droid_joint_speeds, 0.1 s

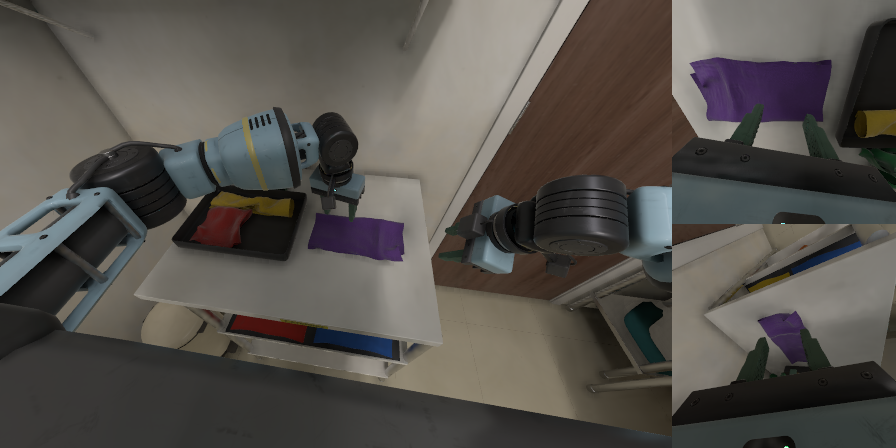R joints 132 54 -114 130 70 -57 4, 466 -175 153, 42 25 -87, -90 24 -36, 45. L joints 107 19 -85 82 79 -87 48, 564 59 105, 9 -5 -99, 26 97 -2, 56. Torso joints 432. Base. Head 8 50. Camera 176 11 518, 64 9 -76, 15 -99 0

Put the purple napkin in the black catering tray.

[0.00, 0.00, 0.00, 0.00, 0.00, 0.00, 0.00, 0.59, -0.11, -0.37, -0.02, -0.56, 0.02, -0.05, 0.28, 0.49, 0.000, 0.000, 0.000, 0.00, 0.00, 0.00]
